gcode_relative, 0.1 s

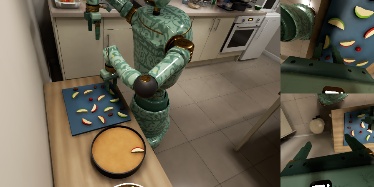R 407 -164 271, 0 0 -100, 0 100 0, 110. L 399 80 56, 0 1 -100, 100 8 0, 32. Base. Camera 730 792 704, -46 -60 -65, -85 50 14

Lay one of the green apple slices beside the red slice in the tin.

T2 G91 G1 X-0.2 Y0.3 Z-0.6
